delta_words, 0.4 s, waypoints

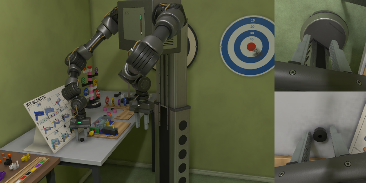R -332 700 1663, 0 100 0, -100 0 -3, 36. L 10 535 1409, 0 100 0, -83 0 55, 37. Base. Camera 716, -1 25 97, 100 3 0

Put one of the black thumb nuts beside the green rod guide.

R right 1 tipaway 0 close 19 L right 0 B500500500
